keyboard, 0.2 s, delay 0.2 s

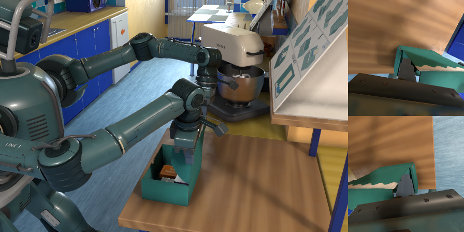R 46 498 798, 6 97 24, -24 25 -94, 0. L 94 499 1000, -7 97 -24, -24 -25 -94, 0. Base. Camera 658, 0 42 91, 100 -1 0

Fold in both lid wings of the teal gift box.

R> a4 w1 L> a3 w1
